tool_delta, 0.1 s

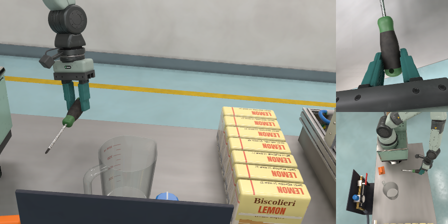R -195 526 848, 14 95 -28, -93 22 29, 33. Camera 617, 5 53 85, 100 -9 0

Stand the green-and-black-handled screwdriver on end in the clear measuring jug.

R510478483506496517468
